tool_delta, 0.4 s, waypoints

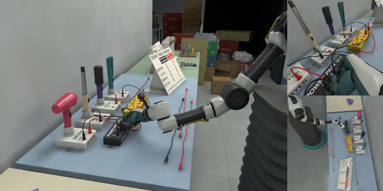R -101 529 1043, -77 62 -12, -14 1 99, 1, tips 19 35 106, 18 58 108, 7 45 63, -10 42 57, -22 42 51. Base. Camera 1379, 0 34 94, 100 0 0

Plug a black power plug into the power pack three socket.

R485498507500499500499t502522486i505478485m500500500r499501499l501499501 B500500500
